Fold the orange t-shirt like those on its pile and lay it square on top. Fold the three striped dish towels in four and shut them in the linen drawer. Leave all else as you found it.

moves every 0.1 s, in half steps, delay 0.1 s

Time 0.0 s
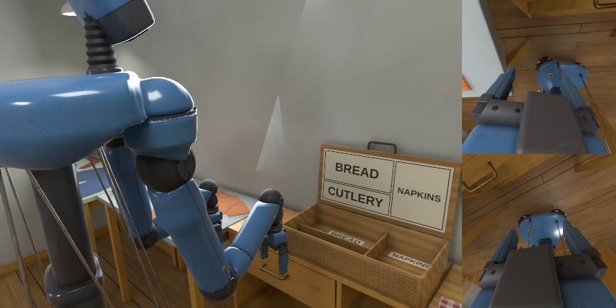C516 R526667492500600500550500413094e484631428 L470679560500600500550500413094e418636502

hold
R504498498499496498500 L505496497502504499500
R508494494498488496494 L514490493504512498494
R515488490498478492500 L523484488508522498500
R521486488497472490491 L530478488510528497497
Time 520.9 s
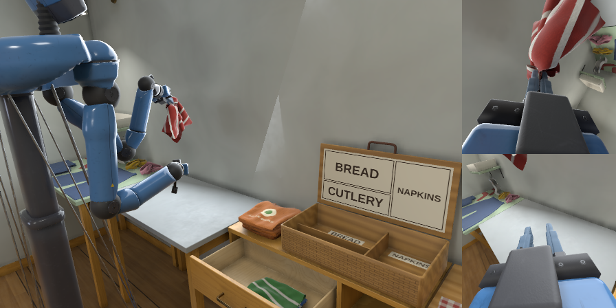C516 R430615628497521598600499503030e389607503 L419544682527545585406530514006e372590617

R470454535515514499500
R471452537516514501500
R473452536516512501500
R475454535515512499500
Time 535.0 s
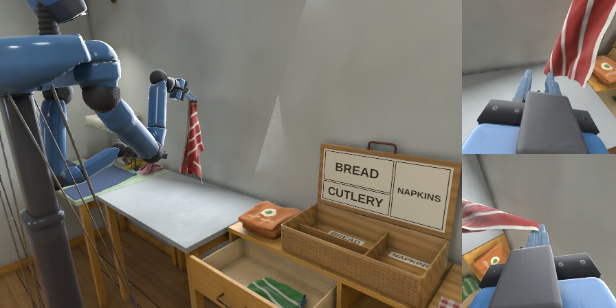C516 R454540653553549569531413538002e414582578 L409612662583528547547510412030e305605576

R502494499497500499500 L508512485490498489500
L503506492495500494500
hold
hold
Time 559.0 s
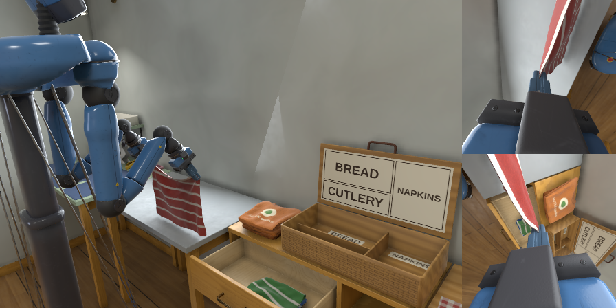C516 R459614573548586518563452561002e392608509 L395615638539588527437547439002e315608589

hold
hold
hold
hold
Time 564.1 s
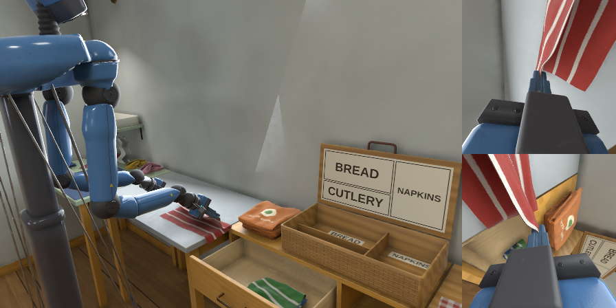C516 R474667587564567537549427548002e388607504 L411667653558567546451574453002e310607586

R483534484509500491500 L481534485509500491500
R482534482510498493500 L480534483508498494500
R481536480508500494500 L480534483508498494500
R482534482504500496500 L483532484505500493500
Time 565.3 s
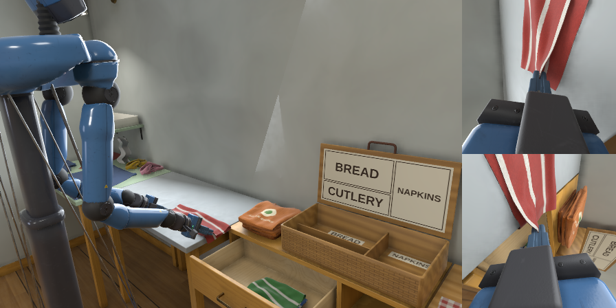C516 R467681580570556544541418540002e385606499 L403681646563557553459582460002e304606584

R496500497504496500500 L494502492503498501500
R496500496504494500500 L493500490504496500500
L494500492
R498498496503496501500 L496500496502498499500
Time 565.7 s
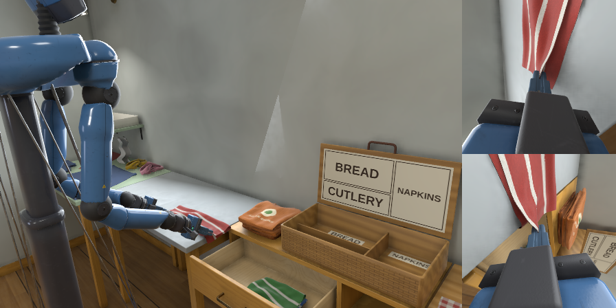C516 R466681579568556548540417539002e383606499 L402681644562556555460583461002e303606585

hold
R500500500
hold
hold
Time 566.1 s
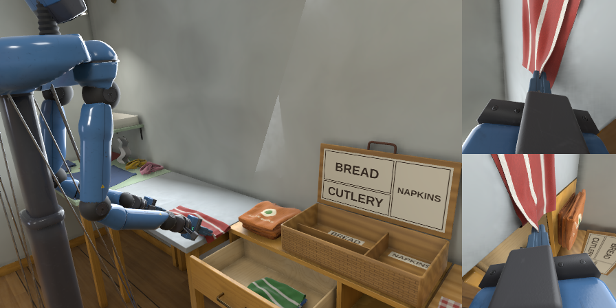C516 R466681579567555549540417539002e383606499 L402681643562555556460583461002e303606585

R500500500500500500520 L500498500500500500520
hold
hold
hold
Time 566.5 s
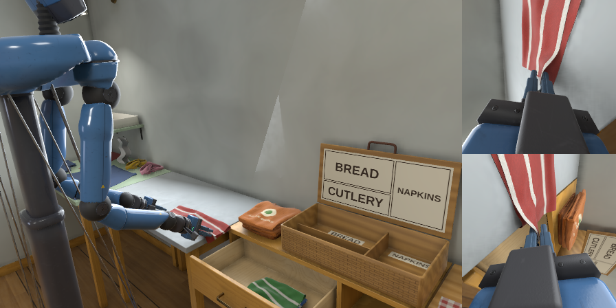C516 R466681579567555549540417539017e383606499 L402681643562556556460583461018e303606585

R498498496 L497500499
R490496489 L488496490
R479492481 L479492481
R475490477 L475492477
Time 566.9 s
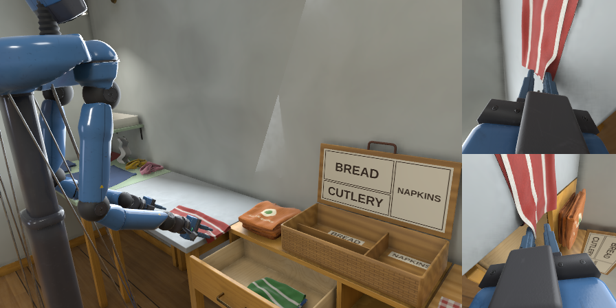C516 R464680578567556549540417539022e382605498 L400681642562556556460583461022e301606585

R477492476 L478490478
R488490486502502508500 L483490488498500501500
R501486497504506516503 L492486502499500503503
R507486501505506520500 L494482510497500504500
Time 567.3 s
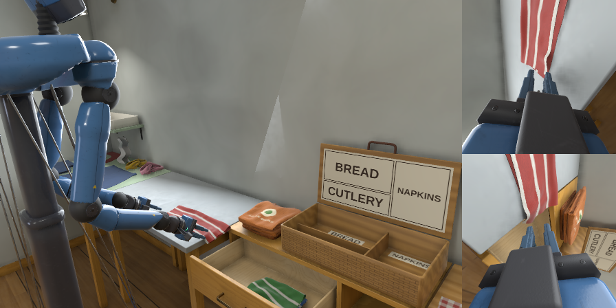C516 R461677574565559548546419537022e377603493 L395678639561556555459583461022e295604583

R507486501506504521500 L494480510497498504500
R504482500508506525500 L491478509497498504500
R503480501508506530500 L487476511496500506500
R505478502509506531500 L487472513496500506500
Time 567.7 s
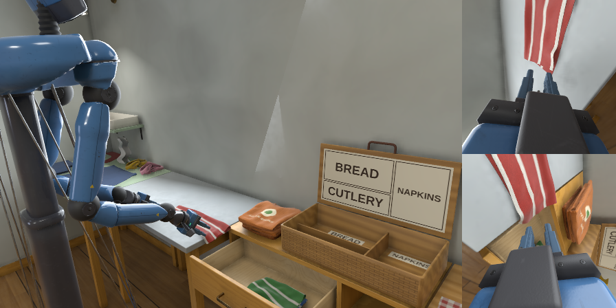C516 R462674574555568549562428530025e375603496 L393673641559560554457580458025e293603580

R508478503510508533500 L488470512496498504500
R508478503508508534503 L490470512496498504503
R510480502508506534500 L488470512496500506500
R510482502510506533500 L489470514496500506500
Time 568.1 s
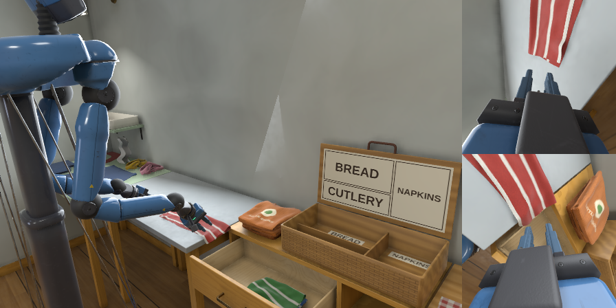C516 R464669574541576551578442523028e375604500 L391667643556564553454577456028e292602577

R510482502510508533500 L489470514496498506500
R509484500508508534500 L488470512496498506500
R510486502507508532500 L488470512496498504500
R510488502507510532504 L488468512496498504503
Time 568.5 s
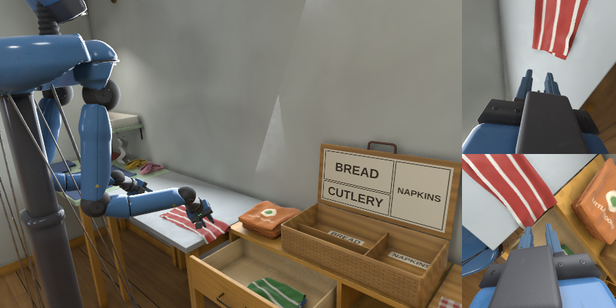C516 R466665575522581555593466514028e382607508 L388660647553568551451573452028e293601573

R510488502503512532500 L488468512496500504500
R512488501500514531505 L489470514497500504504
R512488501500516531500 L489470514497500504500
R511488499500516531506 L488468512497500504500
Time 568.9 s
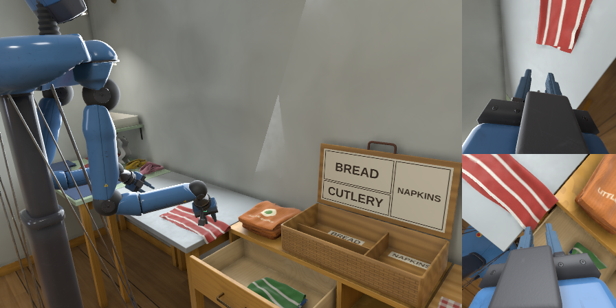C516 R468663575509583555599486504033e388608512 L386654649551571549449570451032e294601571

R512488501500516531500 L489468514497500504500
R512488501500516531500 L489468514496500504500
R512490501500516531500 L491468513
R513490500500516531503 L491468513497500504503
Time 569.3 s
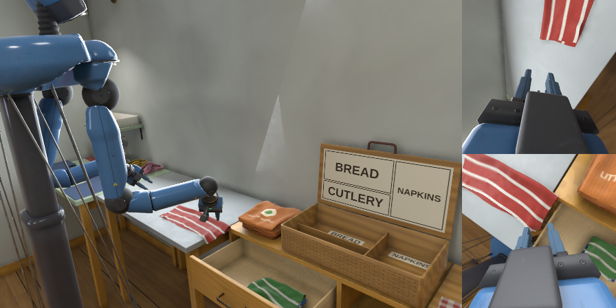C516 R471660575494583555599514490035e399608516 L383645652549574547447567449032e297602569

R514490502500514531500 L490468516496498504500
R514490502498514532500 L490468516497498504504
R513490500498516532500 L491468513497500504500
R513492500500516531503 L491466513496500504500
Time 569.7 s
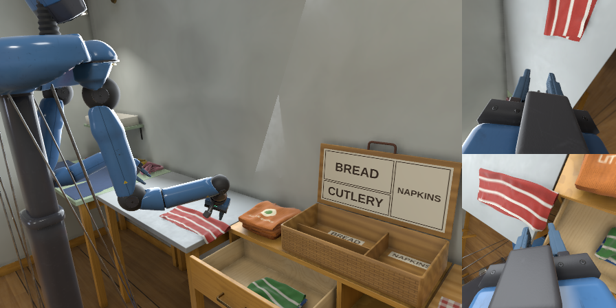C516 R474658575480581556590537478038e409608519 L381638655546576545445564447036e301603570

R512492501500516531500 L492466515496500504500
R514492502499516530500 L492468515497500504500
R516494501499516530500 L492468515497500504500
R516494501500516531503 L490466516496500504503
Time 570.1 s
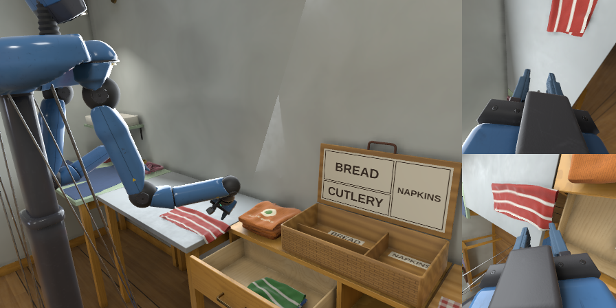C516 R477657575470576558578555469041e416606521 L379632658544579543444562445036e305604572

R516494501500516531500 L492466515496500504500
R516496501500516531500 L492466515497500504500
R513496500500516531500 L492466515497500504500
R513496500500514527500 L491468513497500504504
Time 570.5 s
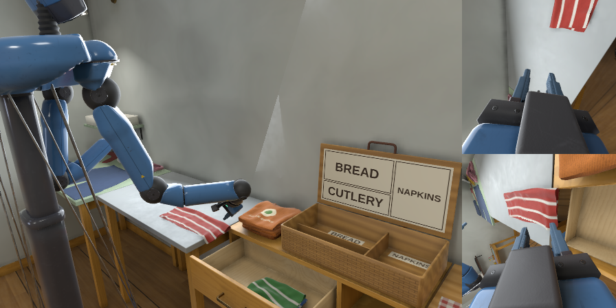C516 R481656576459566563554573459044e428603522 L377623662542581540442558443039e311606577

R513498500499510521500 L494474510497500504500
R509498500500508513503 L497484508
R502500499501504506500
R500500500 L498498501
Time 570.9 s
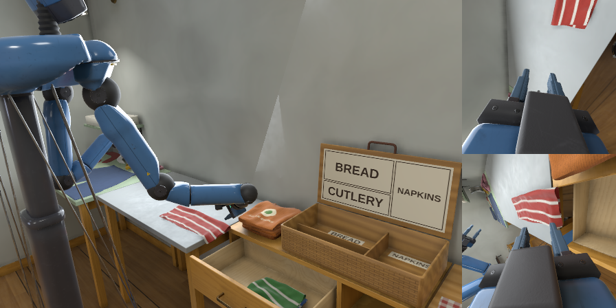C516 R483656576456561566543579456044e432601522 L376620664540583539441556443040e314607581

hold
hold
hold
hold
R500502500 L500502500
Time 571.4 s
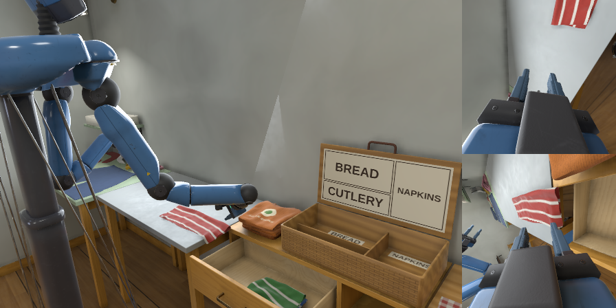C516 R483655576456561566543579456047e432601522 L376619664540583540441556443040e314607581

R500510500e500510500 L500510500e500510500
R500524500e500526500 L500524500e501526502
R500538500e500538500 L500538500e500538500
R500548500e503540501 L500550500e498540496
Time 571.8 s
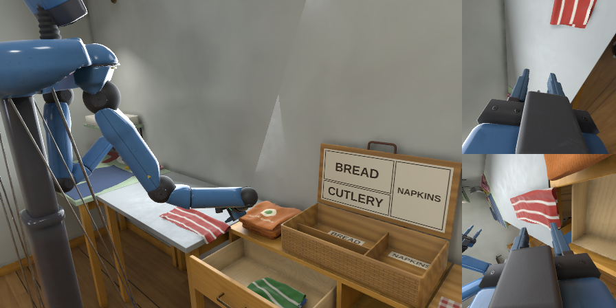C516 R483661576456561566543579456047e433606523 L376625664540583540441556443040e314612580

R500548500e503540501 L500548500e498540496
R500544500e503540501 L500544500e499540498
R500542500e500540500 L500540500e500540500
R500540500e500540500 L499540498e500540500
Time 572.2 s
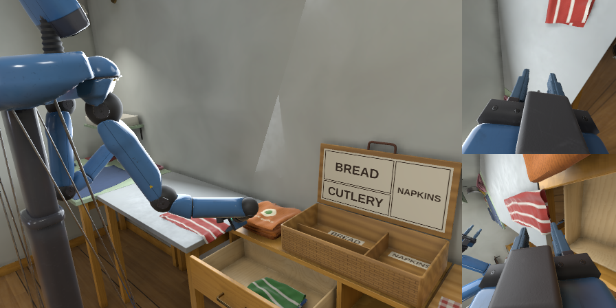C516 R483670576456561566543579456047e433613523 L376634664540583539441556443040e314619580

R500538500e500540500 L499538498e500540500
R500538500e500540500 L500538500e500540500
R500530500e497540499 L500532500e502540504
R500518500e496534500 L500518500e504534507
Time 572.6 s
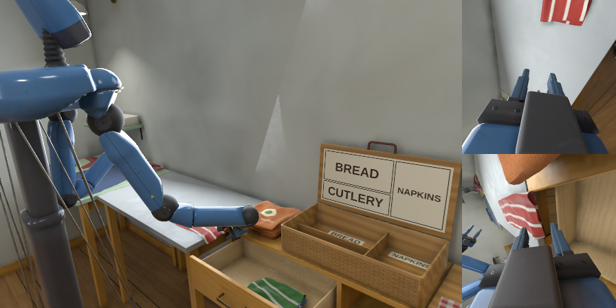C516 R483680576456561566543579456047e433624523 L376644664540583540441556443040e314630580

hold
hold
hold
R499500498
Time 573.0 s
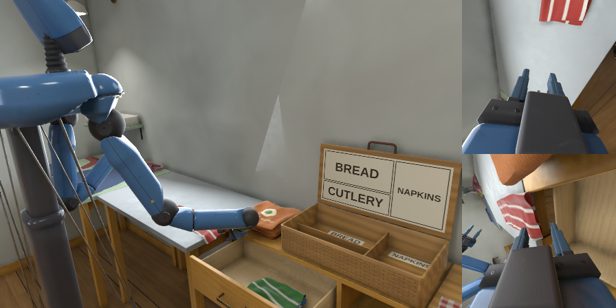C516 R483680576456561566543579456047e432626523 L376644664540583540441556443040e314632581

hold
R497504504501500502500
R493512508502500504500
R487520515503498505503
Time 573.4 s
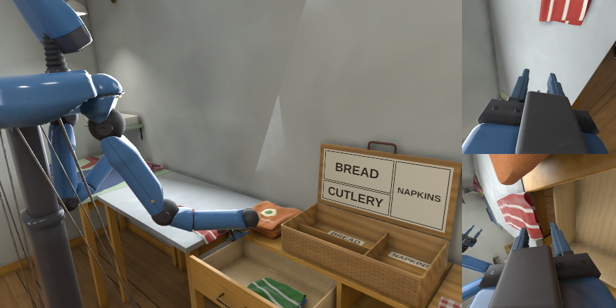C516 R482681576455560566542580457047e433626523 L376644664540583540441556443040e314632581

R484526521506498508500
R479526526507498510506
R476522528507498510500
R472516529506498508500
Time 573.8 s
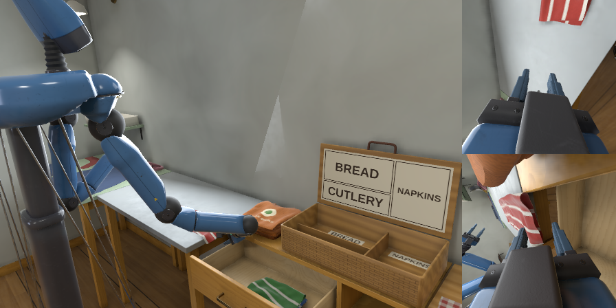C516 R477687582449553568537585462053e436624525 L376644664540583540441556443040e314632581

R471510532505498506500
R470504530
R469502531
R471502528
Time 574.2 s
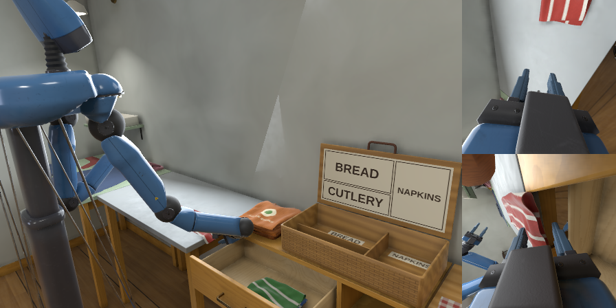C516 R472689588447550569535587464053e434625527 L376644664540583540441556443040e314632581

R479500521
R488500512
hold
hold
